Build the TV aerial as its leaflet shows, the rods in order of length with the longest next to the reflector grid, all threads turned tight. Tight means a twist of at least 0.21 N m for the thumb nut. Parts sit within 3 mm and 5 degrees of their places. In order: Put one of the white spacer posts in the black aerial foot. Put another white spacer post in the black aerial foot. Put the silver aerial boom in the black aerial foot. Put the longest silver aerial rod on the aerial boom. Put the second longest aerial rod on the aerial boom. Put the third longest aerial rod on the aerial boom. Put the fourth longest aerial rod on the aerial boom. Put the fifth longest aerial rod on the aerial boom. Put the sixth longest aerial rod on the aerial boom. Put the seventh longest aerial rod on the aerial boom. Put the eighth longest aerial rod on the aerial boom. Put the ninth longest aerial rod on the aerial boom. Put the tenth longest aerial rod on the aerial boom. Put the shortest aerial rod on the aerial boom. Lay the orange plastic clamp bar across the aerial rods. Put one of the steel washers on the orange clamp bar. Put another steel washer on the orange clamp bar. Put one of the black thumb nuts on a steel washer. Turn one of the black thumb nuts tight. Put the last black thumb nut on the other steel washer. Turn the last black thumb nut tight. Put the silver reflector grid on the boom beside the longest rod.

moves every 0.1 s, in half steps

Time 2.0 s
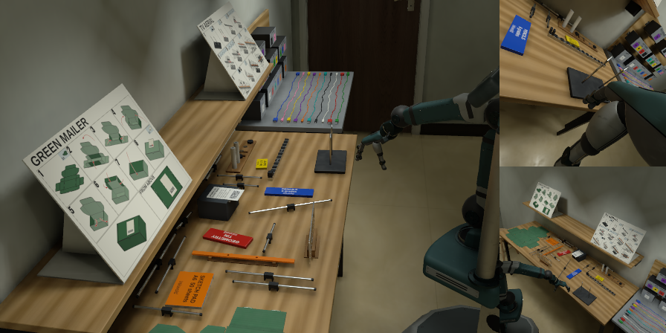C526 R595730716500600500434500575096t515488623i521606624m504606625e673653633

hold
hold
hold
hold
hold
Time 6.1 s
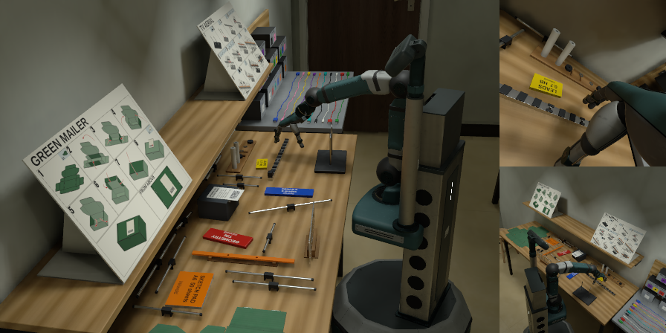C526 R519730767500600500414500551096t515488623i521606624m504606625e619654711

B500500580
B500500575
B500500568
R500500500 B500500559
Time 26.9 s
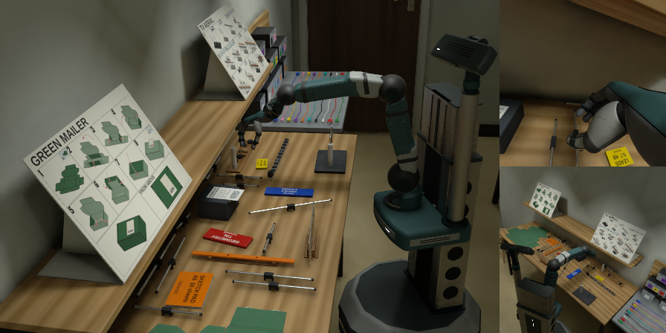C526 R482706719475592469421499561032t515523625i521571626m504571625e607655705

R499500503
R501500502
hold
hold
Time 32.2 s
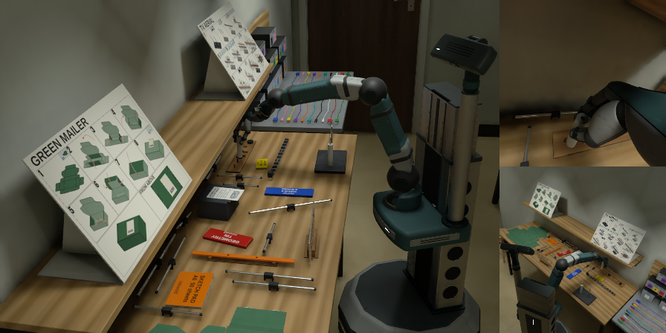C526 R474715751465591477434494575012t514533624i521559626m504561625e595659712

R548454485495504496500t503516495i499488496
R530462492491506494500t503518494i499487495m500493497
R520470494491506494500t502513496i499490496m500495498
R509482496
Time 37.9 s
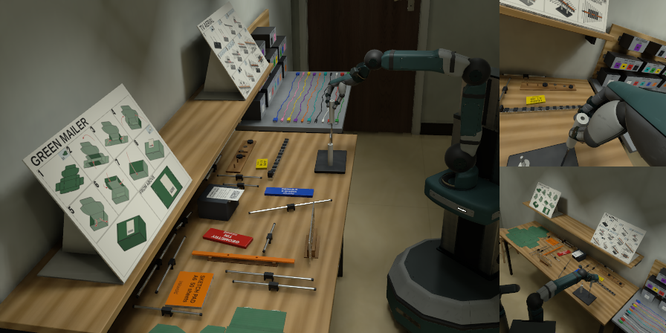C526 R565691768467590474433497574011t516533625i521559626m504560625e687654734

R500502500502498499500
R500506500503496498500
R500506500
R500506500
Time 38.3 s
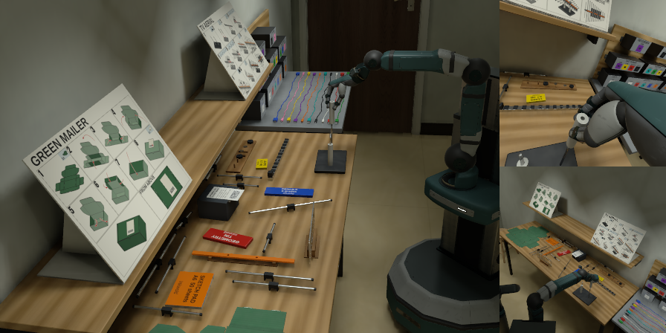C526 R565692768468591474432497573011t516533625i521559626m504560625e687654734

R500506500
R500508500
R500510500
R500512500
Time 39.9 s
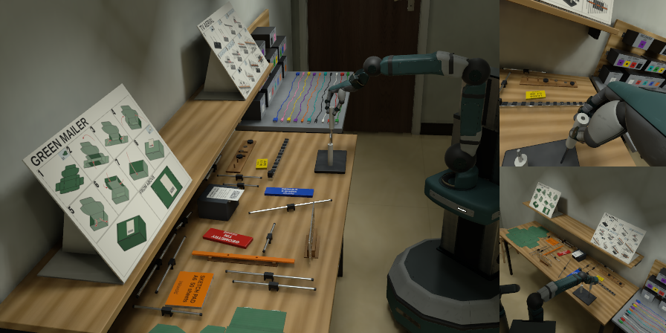C526 R564698769468591474432497573011t515533625i521559626m504560625e687654734

R497502495
R499504496
R503508501
hold
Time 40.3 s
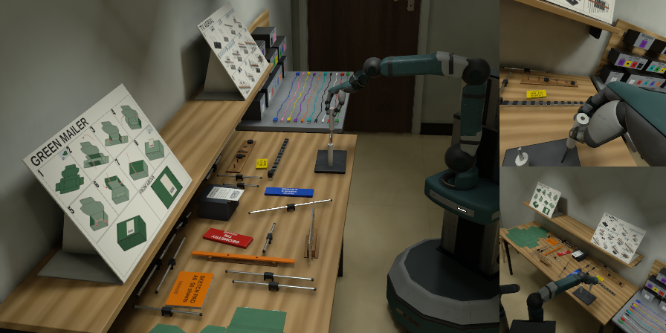C526 R564699768468591474431496573011t515533625i521559626m504560625e687654734

hold
hold
R500526500
R500556500
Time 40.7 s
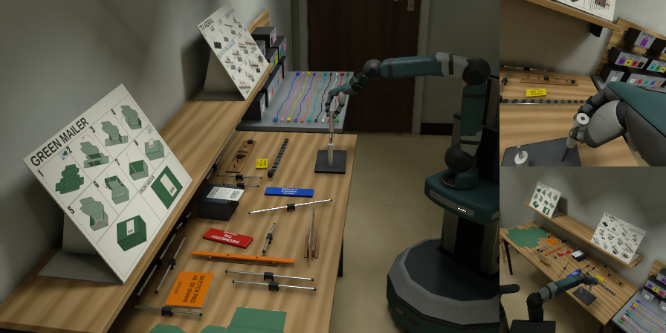C526 R564702768468591474431496573011t515533625i521559626m504560625e687654734

R500576500
R500582500
R500582500
R500576500499500498500
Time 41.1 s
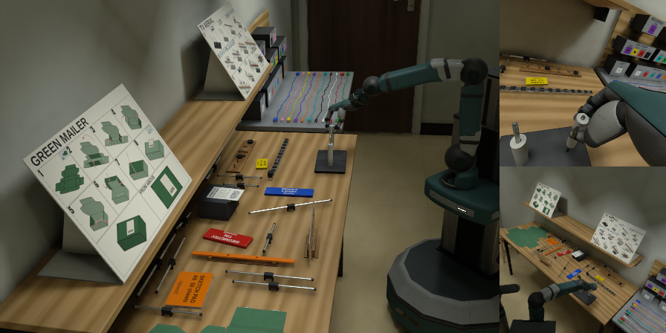C526 R564719768468591474431497573011t515533625i521559626m504560625e685654734

R500562500
R501546502
R501524502
hold
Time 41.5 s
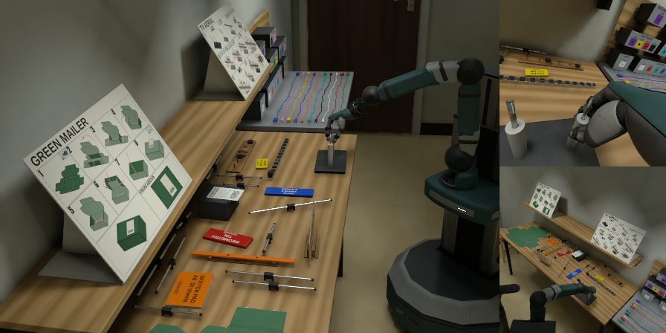C526 R564727768469591474431497573011t515533625i521559626m504560625e682654735

R500500500
hold
Rt501510497i500493497m500496498
Rt500503499i500497499m500499499
Rt500499500i500501500m500501500
Rt500497500i500503500m500503500
Rt500495500i500505500m500505500
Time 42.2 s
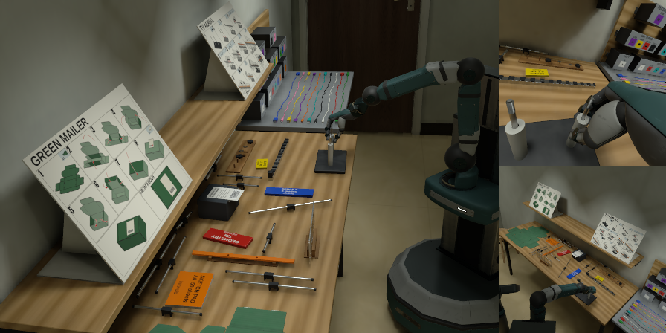C526 R564727768469591474431497573016t515530625i521561626m504562625e682654735

Rt500490500i499513500m500511500
Rt500493500i500510500m500507500
Ri500505500
hold
hold
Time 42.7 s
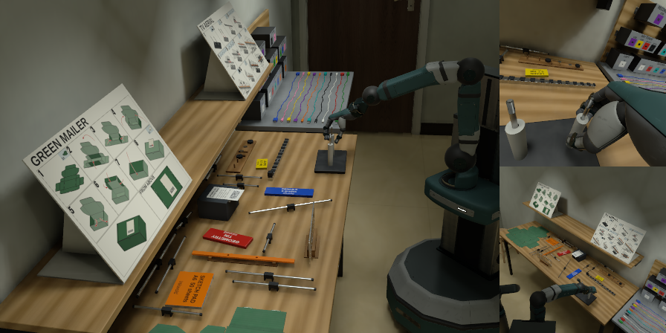C526 R564727768469591474431497573033t515523625i521571626m504570625e682654735

R500496500
R500476500
R500452500
R500436500
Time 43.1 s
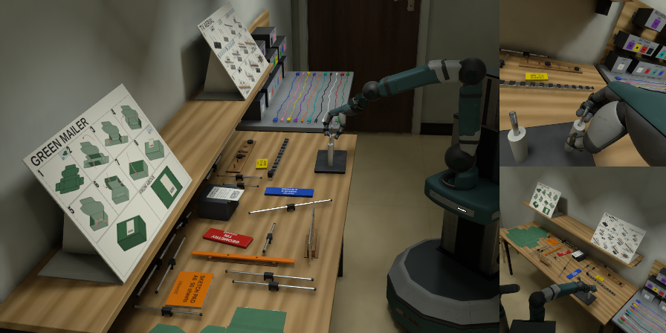C526 R564720768469591474431497573032t515523625i521570626m504570625e684654735

R498428501
R497422499
R487424499502496499500
R446458498510484493500
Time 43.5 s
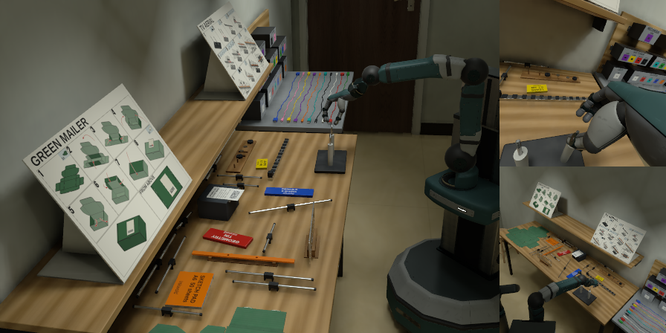C526 R563705768470592475430497571032t515523625i521570626m504570625e685654734

R401502499517470486500
R375542500522464483500
R374560498523462484500
R375568497523462487500
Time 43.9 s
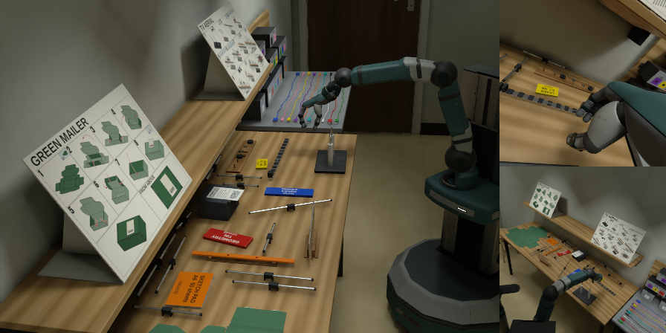C526 R539713769487598484414497551032t515523625i521570626m504570625e661657741

R378574497521464488500
R387578496519466489500
R397578497519470492500
R414574497514474493500
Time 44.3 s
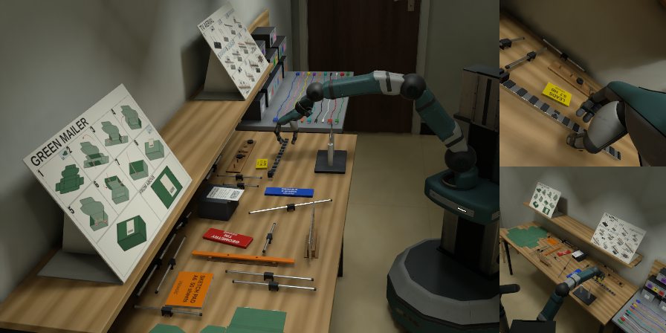C526 R517729769498600495404499529032t515523625i521570626m504570625e636669746

R436568497511480495500
R462556497506488498500
R484544498
R496524501
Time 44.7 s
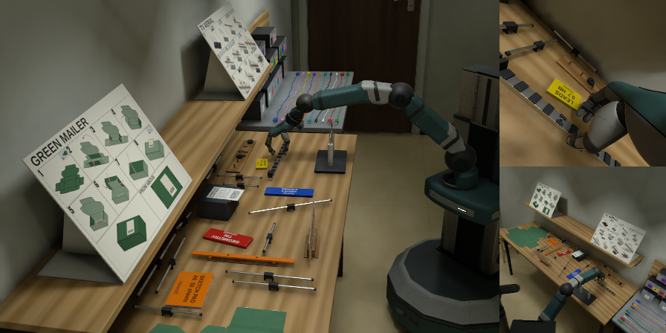C526 R510740769500600499403500522032t515523625i521570626m504570625e625678748

hold
hold
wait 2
R500512500
R500524500
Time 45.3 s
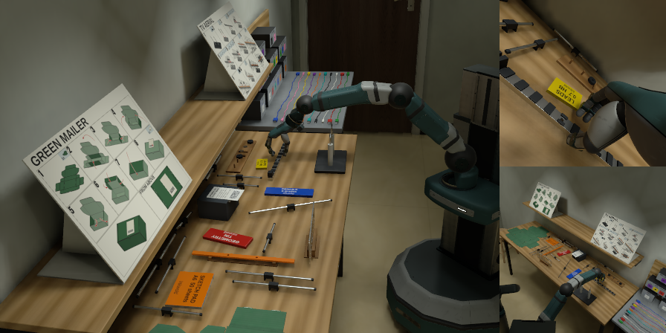C526 R510741769500600499403500522032t515523625i521570626m504570625e625678748

R500528500
R500522500
R502514499
hold
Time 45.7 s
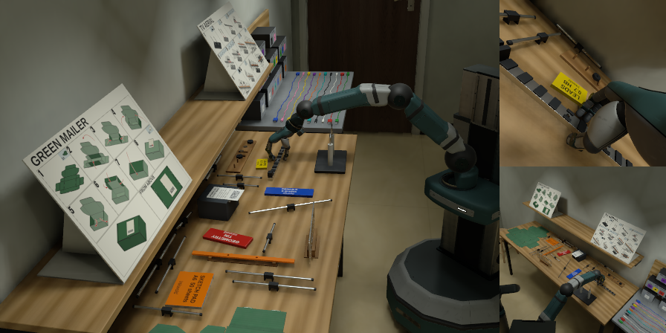C526 R510746769500600499403500522032t515523625i521570626m504570625e625678748

hold
hold
Rt500507500i500493500m500495500
hold
Rt500507500i500492499m500495500
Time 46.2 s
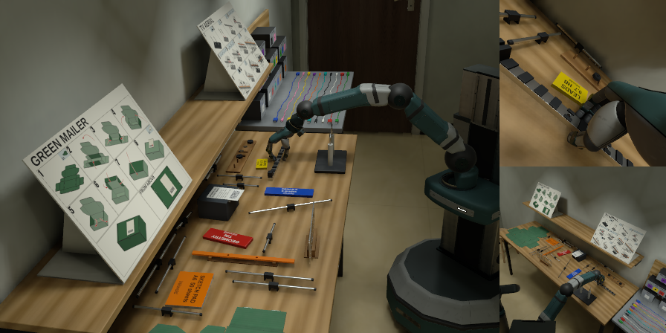C526 R510746769500600499403500522024t515527625i521566626m504567625e625678748

Rt500506500i500492499m500495500
Rt500505500m500495500
Rt500501500i500499500m500495500
Rm500495500
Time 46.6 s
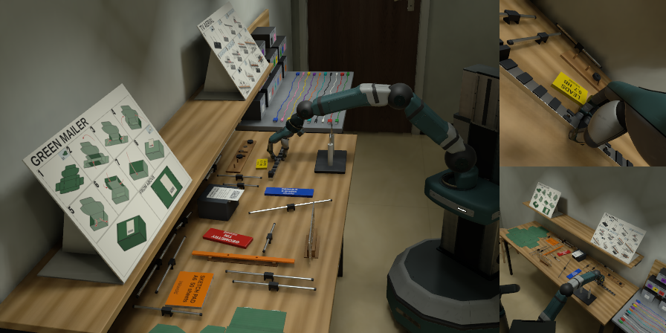C526 R510746769500600499403500522016t515531625i521561626m504562626e625678748

Rt501506498i500496499m500499499
Rt501515496i499491497m501498498
Rt502522492i499487495m501495497
R498496501t502523492i499485495m501493497
R498474501
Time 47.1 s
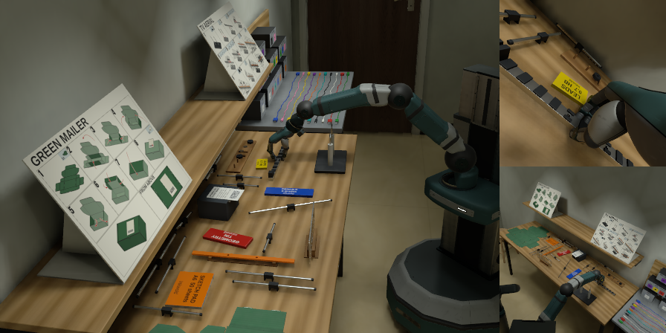C526 R510746769500600499403500522013t515533624i521560625m504561625e625678748

R503450501
R518432495
R534430489t503522492
R542440487
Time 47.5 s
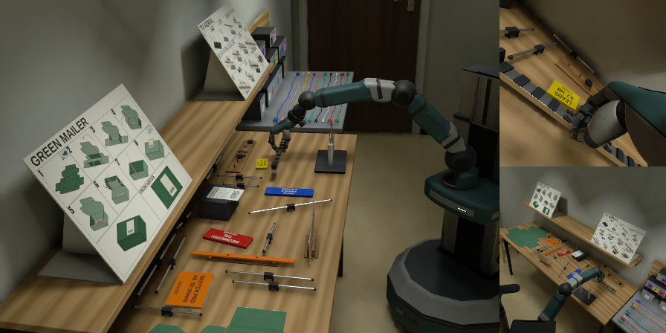C526 R513734768499600499403500522013t514533624i522560626m505561625e629674747

R537456487
R523476492
hold
hold
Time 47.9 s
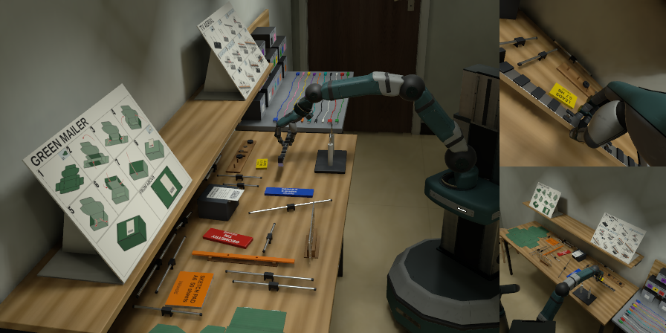C526 R519728766499600499403500522013t514533624i522560626m505561625e634670745

hold
R520482494
R544462487
R571440477499498503500
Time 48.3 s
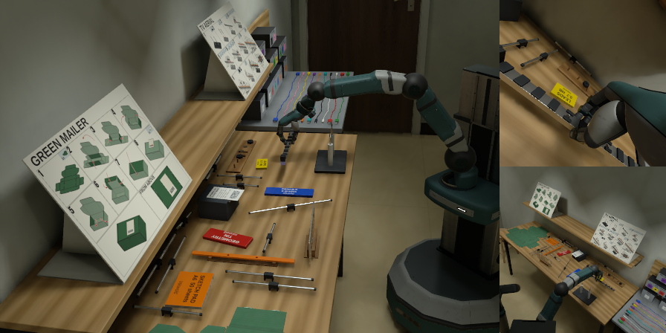C526 R523725765499600499402500522013t514533624i522560626m505561625e639667744

R588432470
R600426467499500503500
R604424469498500504500
R601432468t504522492i499485494
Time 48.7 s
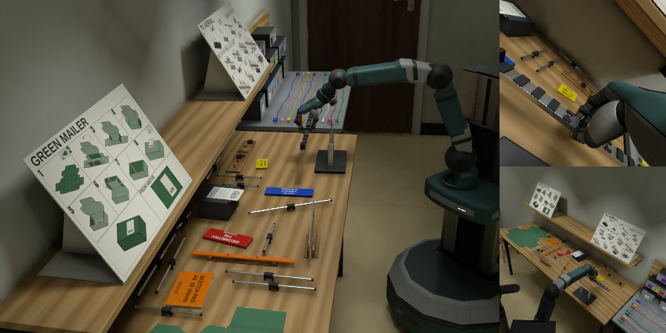C526 R542710759496600499402497522013t514533624i522560626m505561625e660657740

R597440469499500503500
R585462472499500503500
R570486475
R540512485
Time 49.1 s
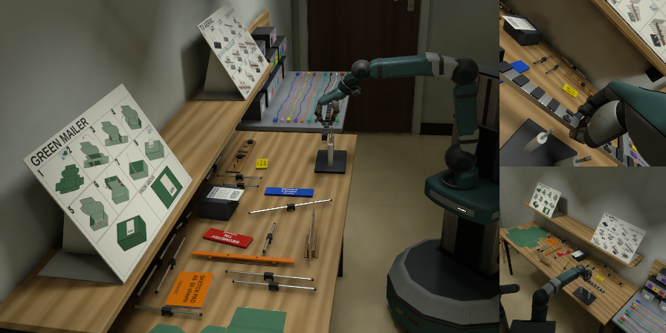C526 R560702753494600498403494522013t515533624i522559626m505561625e679654736

R516526494499500498500
R500522500
hold
R500500500
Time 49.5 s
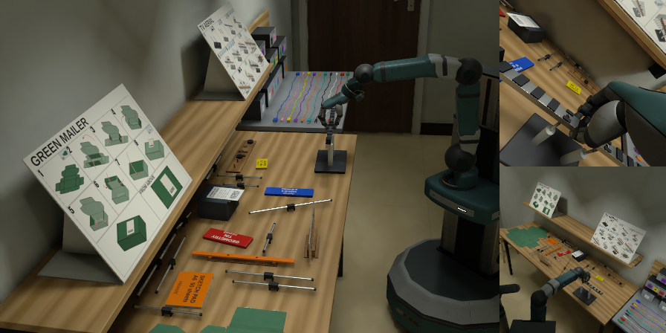C526 R561706752494600498403495522013t515533624i522559626m505561625e681654736

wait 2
R500500500
R498502501499500498500t505522492
R498504501
R500504500
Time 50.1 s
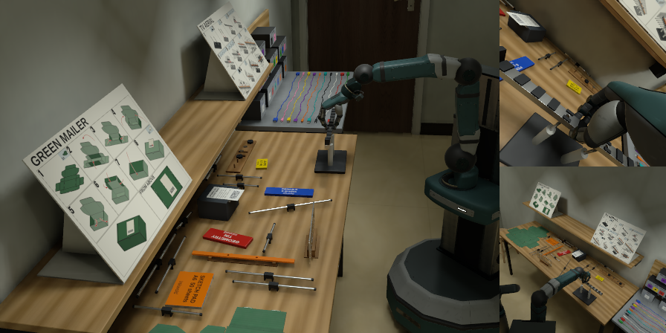C526 R561707752495600497403496522013t516533625i522560626m505561625e680654736

R502506499
R500508500
R500514500
R500516500
